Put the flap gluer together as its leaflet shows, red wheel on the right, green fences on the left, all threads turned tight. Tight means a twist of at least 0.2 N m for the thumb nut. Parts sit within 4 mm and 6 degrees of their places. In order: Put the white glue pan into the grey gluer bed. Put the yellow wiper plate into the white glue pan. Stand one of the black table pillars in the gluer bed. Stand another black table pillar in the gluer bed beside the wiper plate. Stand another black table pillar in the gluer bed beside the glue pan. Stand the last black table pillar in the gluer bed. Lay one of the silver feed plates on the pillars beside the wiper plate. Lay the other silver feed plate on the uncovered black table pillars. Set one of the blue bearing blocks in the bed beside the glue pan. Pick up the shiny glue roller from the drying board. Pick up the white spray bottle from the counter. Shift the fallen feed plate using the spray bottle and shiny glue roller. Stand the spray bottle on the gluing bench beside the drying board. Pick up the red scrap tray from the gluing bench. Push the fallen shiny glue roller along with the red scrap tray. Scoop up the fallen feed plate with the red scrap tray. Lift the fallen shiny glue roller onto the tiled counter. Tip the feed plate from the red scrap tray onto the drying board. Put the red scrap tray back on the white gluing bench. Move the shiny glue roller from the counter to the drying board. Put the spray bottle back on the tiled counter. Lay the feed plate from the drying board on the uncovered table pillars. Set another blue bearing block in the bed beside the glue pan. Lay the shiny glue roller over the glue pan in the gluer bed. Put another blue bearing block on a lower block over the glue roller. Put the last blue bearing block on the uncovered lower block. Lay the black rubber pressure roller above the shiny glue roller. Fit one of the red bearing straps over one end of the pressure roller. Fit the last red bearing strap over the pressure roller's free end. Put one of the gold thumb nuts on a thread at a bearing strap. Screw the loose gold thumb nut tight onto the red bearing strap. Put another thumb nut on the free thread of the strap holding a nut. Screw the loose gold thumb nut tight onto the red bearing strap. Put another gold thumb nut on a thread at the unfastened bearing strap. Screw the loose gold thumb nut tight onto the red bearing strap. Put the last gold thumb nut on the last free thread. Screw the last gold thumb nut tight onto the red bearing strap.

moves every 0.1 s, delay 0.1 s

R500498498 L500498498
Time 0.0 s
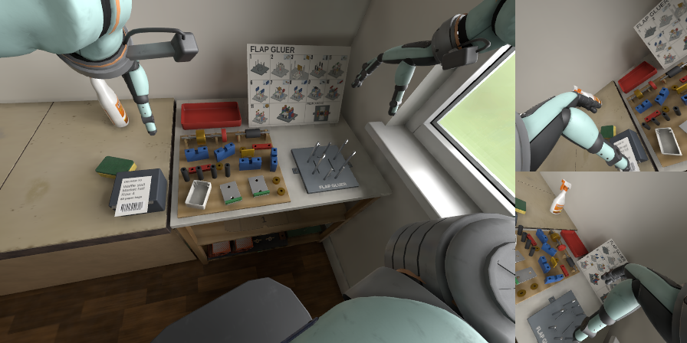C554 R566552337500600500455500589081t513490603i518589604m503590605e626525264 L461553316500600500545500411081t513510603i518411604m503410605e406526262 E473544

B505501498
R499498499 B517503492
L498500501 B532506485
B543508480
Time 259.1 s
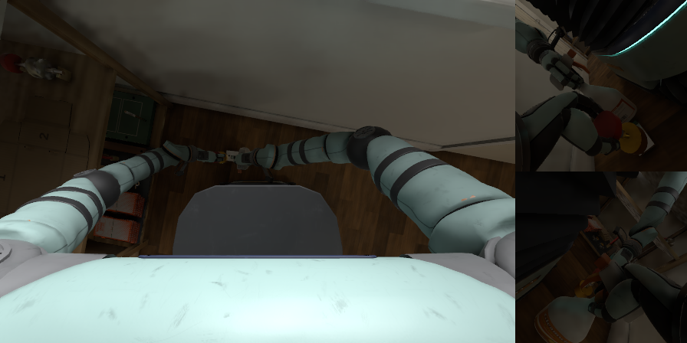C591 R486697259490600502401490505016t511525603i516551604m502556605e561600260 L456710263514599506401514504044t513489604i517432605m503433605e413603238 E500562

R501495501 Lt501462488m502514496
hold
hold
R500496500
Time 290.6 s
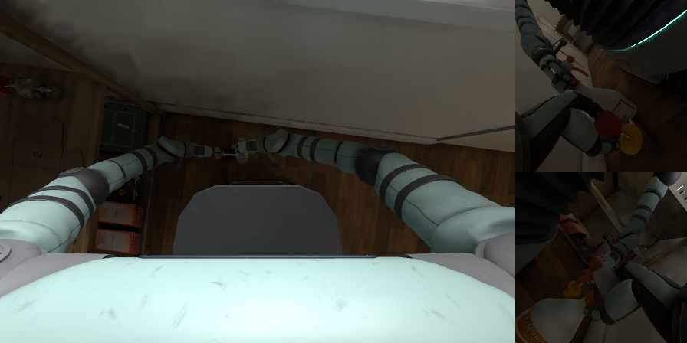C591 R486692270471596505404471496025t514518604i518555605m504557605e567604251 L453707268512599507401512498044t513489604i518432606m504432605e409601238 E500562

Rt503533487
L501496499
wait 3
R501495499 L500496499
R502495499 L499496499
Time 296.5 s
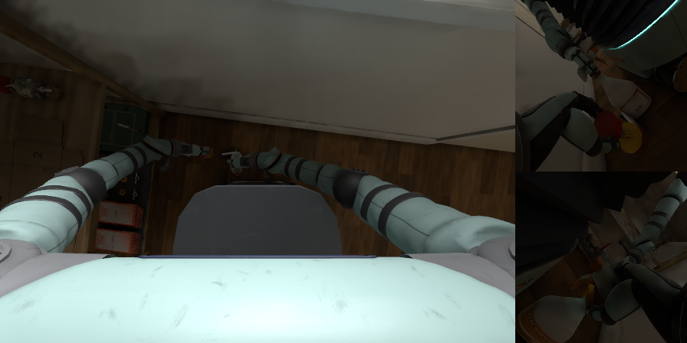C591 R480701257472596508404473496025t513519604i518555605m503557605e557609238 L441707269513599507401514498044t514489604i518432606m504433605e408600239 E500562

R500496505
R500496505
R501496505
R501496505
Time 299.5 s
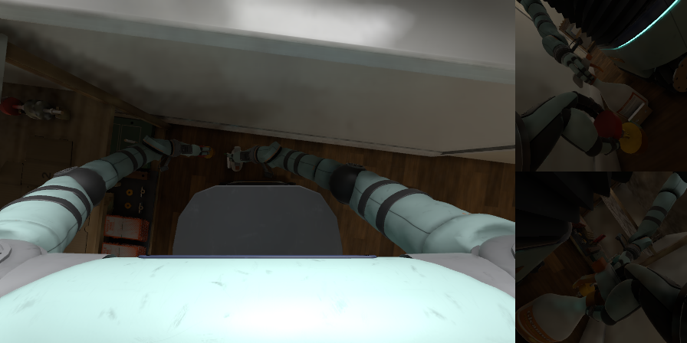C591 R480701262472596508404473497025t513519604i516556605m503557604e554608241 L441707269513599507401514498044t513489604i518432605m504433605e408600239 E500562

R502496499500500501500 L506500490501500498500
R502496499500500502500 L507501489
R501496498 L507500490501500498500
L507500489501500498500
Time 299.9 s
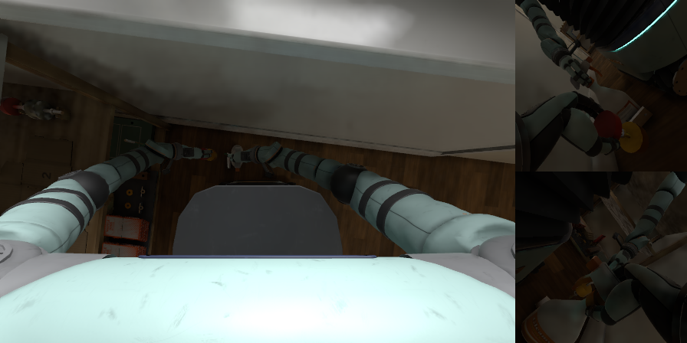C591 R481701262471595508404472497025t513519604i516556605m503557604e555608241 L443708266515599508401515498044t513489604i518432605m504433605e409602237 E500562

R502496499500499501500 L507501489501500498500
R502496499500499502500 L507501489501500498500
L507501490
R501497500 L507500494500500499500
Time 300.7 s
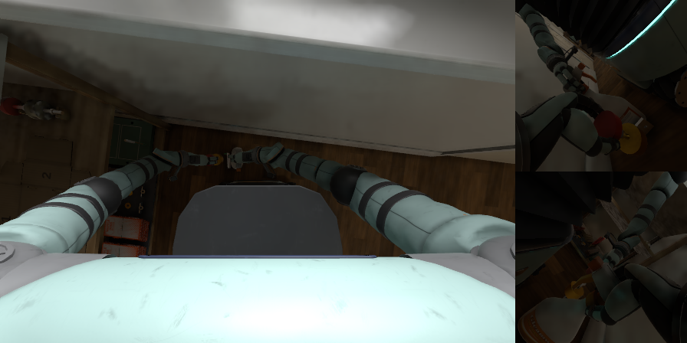C591 R481701262469595507405469496025t513519604i516556605m503557604e555608240 L449711260520598509402520498044t513489604i518433605m504433605e414605234 E500562

R501496499 L505498500501500499500
R502496499500499501500 L506499500
R502497499500499502500 L506499500500500499500
L505498500500500499500
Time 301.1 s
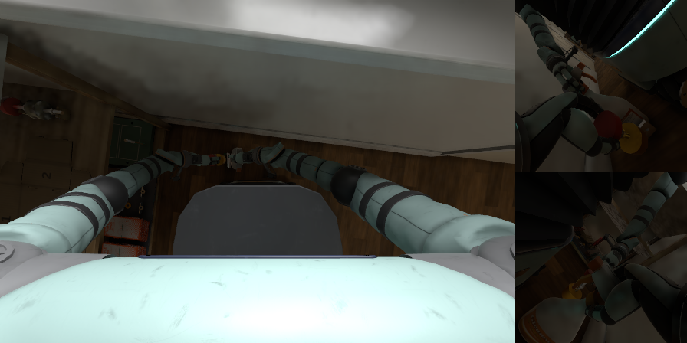C591 R482701261468595507405469495025t513519604i516556605m503557604e555608240 L452712260521597509402522498044t513489604i518432605m504433605e417606234 E500562

L505498500
R501496499500500501500
L501497500
R501496500
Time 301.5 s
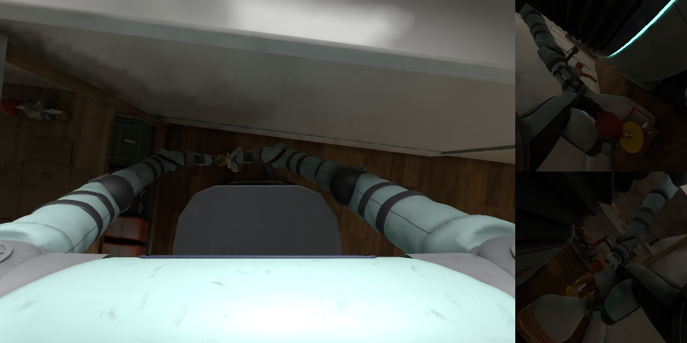C591 R482701261467594506406467495025t513519604i516556605m503557604e554608240 L453713260522597509403522498043t513489604i518433605m504433605e419606235 E500562

hold
hold
hold
hold
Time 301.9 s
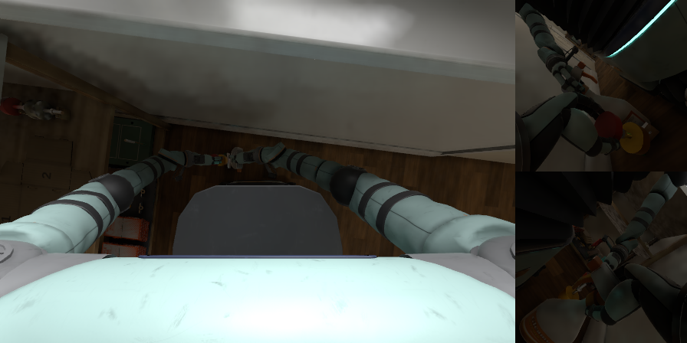C591 R482701261467594506406467495025t513519604i516556605m503557604e554608240 L454713260522597509403522498043t513489604i518433605m504433605e419606235 E500562

R500496499 L501496500
R499496499
Rt502534486 L502496500
R499496500 L502496501
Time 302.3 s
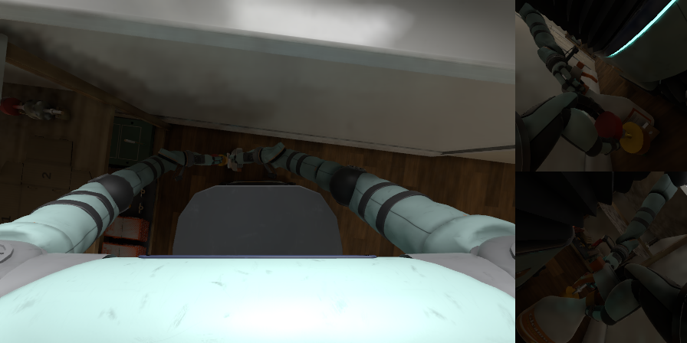C591 R482701261467594506406467495025t513519604i516556605m503557604e554608240 L454712260522597509403522498043t513489604i518433605m504433605e419606235 E500562

R499496499 L502495501
R499496499 L502495501
R499496499500500501500 L501496500500500499500
R500496500500500502500
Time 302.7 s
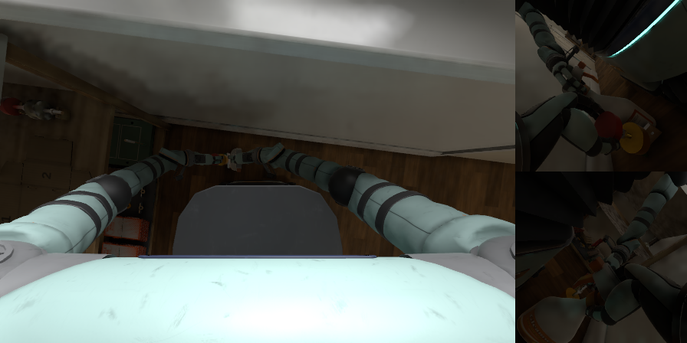C591 R481701261467594506406467495025t512519604i516556605m503557604e554608240 L454712261522597509403522498043t513489604i518433605m504433605e418606235 E500562

R500496500500500503500 L500497500501500499500
L500497500
R500496500500500502500 L501497500500500498500
R500496500500500503500
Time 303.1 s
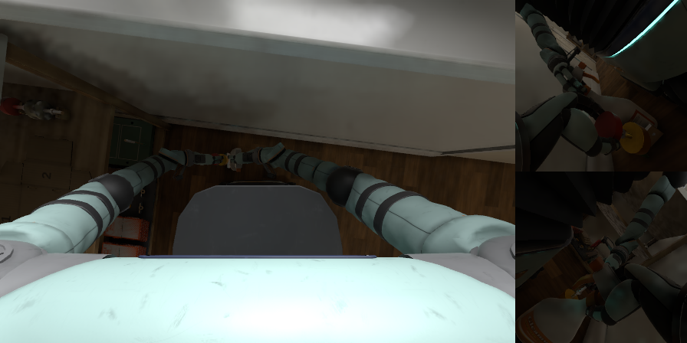C591 R481701261465594506406466495025t512519604i516556605m503557604e552608240 L455712261523597509403524498043t513489604i518433605m504433605e419606235 E500562

hold
R500496499501500503500 L500496500500500499500
L500496500500500498500
R500495499500500503500 L501496499
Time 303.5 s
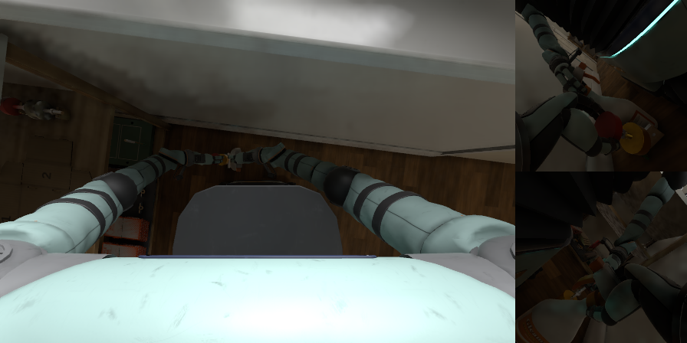C591 R481702261463593506407463495025t511519604i516556605m503558605e550608240 L455712261525596509403525498043t513489604i518433605m504433605e421607236 E500562

L501496499501500498500
R500495499500500503500
hold
R500495500
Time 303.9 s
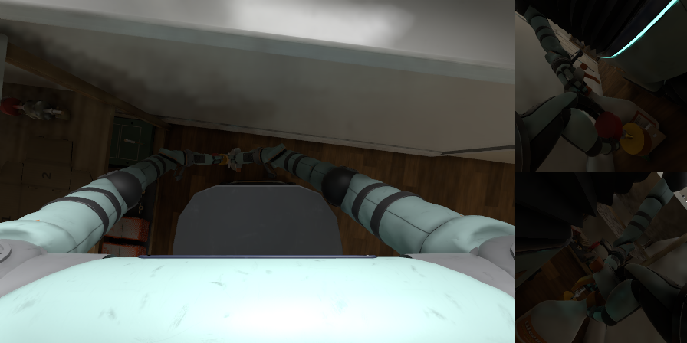C591 R480702261462592506408462496025t510518604i516555605m503558605e549608240 L455712261526596510404527498044t513489604i518433605m504432605e424607237 E500562

hold
hold
R500495499
hold
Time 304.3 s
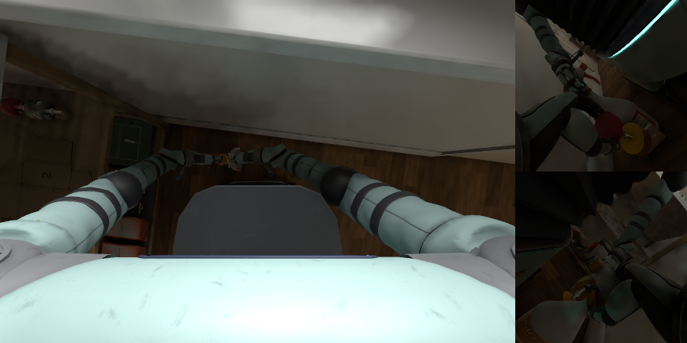C591 R480702261462592506408462496025t510518604i516555605m503558605e549608240 L455712261526596510404527499043t513489604i518433605m504432605e424607237 E500562

Rt506533487i501482493
hold
hold
hold
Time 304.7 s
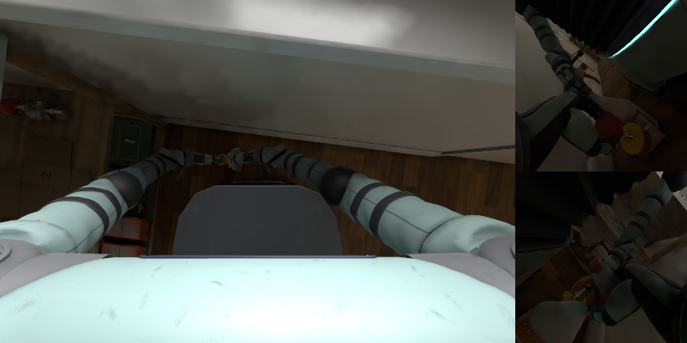C591 R480702261462592506408462496025t510518604i518555605m503558605e548608240 L455712261526596510404527499043t513489604i518433605m504432605e424607237 E500562

hold
Rt507534487 L501495500
R500494499 L501495500500500498500
R500494499500500503500 L501495499
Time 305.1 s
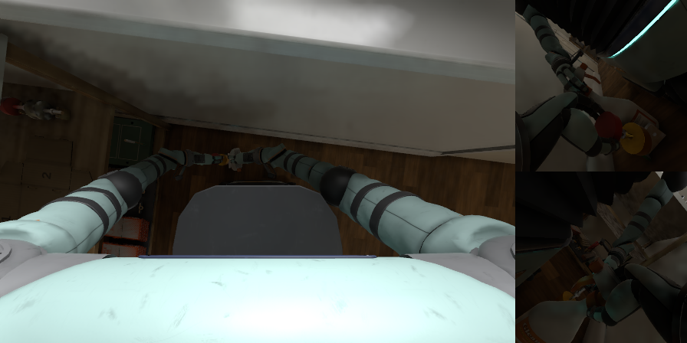C591 R480702261461592506408462496025t510518604i518555605m504558605e548608240 L455712261526596510404527499044t513489604i518433605m504432605e424607237 E500562

R500494500 L501494499
hold
R499493499 L501494499
R500492499500499503500t507534486 L501493499500500498500
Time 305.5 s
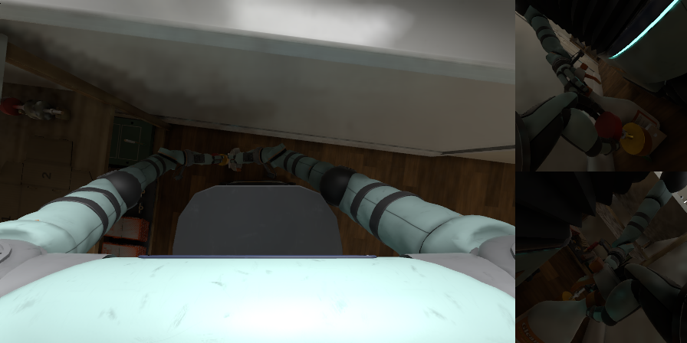C591 R480701261461592506408461496025t511518604i518555605m504558605e548608240 L455712261527596509404527499044t513489604i518433605m504432605e423607237 E500562

R501492499 L501492499t504463488i498523494
R500491499 L501492500
R500491499 L501491500
R501490499 L502490499
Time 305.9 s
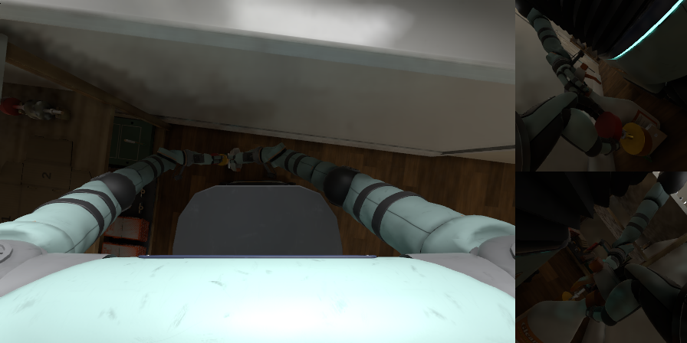C591 R480700261461592506408461495025t511518604i518555605m504557605e551608240 L455711261527596509404527498044t513489604i517433605m503432605e420606236 E500562

R501489499t508535487 L501490499
R500488499 L501489499
R501488499 L501489499
hold
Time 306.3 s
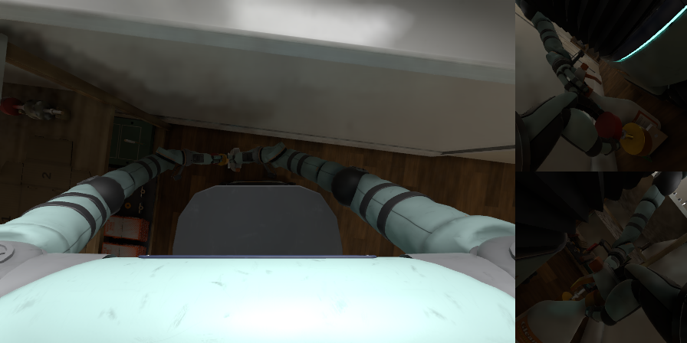C591 R480698261461592506408461495026t513517604i518555605m504557605e556609240 L455708261527596509404527498044t513489604i517433605m503433605e414605234 E500562

R500494499
hold
hold
Rt503536486i499484494m500488494
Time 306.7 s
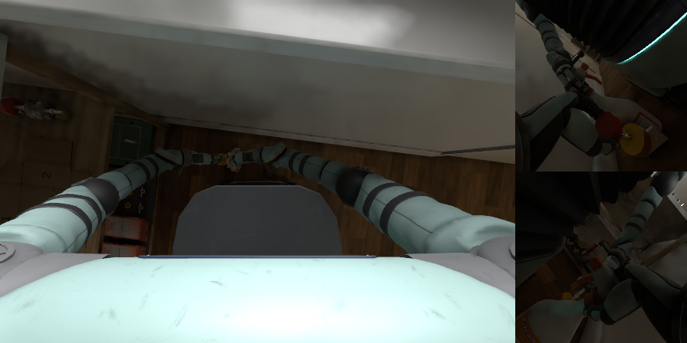C591 R480697261461592506408461495025t515517604i518554605m504556604e558609240 L455707261527596509404527498044t513489604i517433605m503433605e412604233 E500562

hold
hold
R503494499 L503495500
R506494500 L507494500
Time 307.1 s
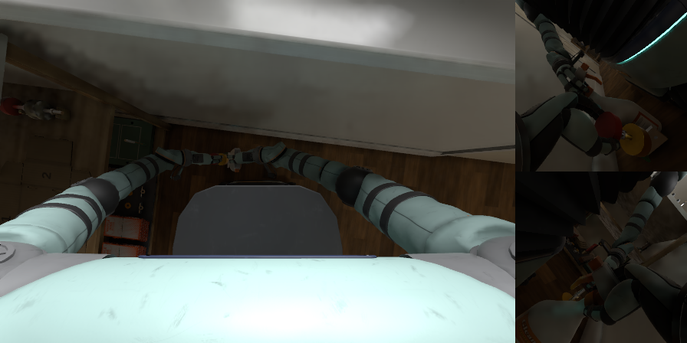C591 R480697261461592506408461495025t515517604i519554605m503556604e558609240 L455707261527596509404528498044t513489604i517433605m503433605e412604233 E500562

R511494500 L512494500
R516493501 L516494501
R520492501 L520493501
R523491501 L523493501
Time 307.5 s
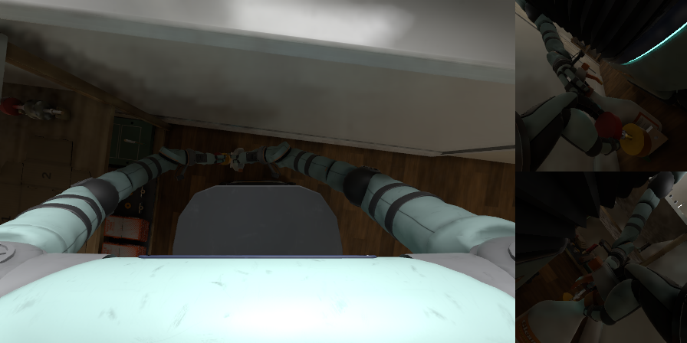C591 R484696261461592505408461495025t515517604i519554605m503556604e564609240 L459706261527596509404527498044t513489604i517433605m503433605e412604233 E500562

R525491502 L525493501
R526492502 L527492502
R527492501 L528492502
R527492501t503535486i498484494 L527492501
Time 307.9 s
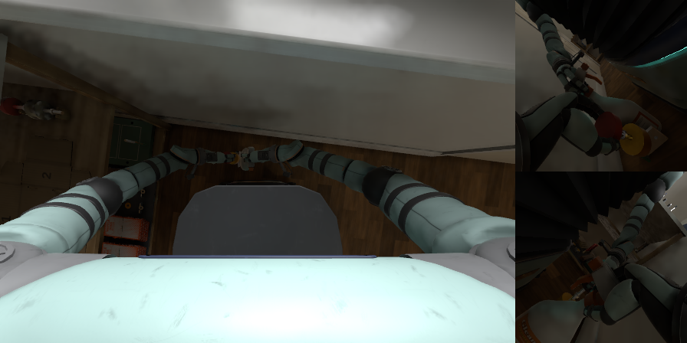C591 R495694262460592505408461495025t515517604i519554605m503556604e574608240 L470705262527596509404528498044t513489604i517433605m503433605e414605234 E500562

R525492502 L526492501
R523492502 L524492501
R521492501 L520493501
R517493501 L517494501
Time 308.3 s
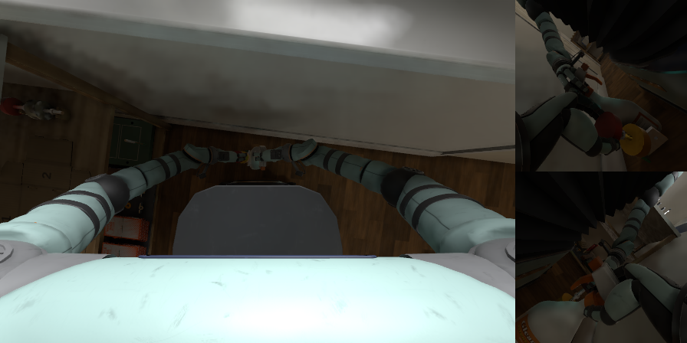C591 R506692263460592505408461495025t514517604i518554605m503556604e584605239 L481703263527596509404527498044t513489604i517433605m503433605e417606235 E500562

R512494501 L513495500
R508495501 L508495500
L504496500
hold
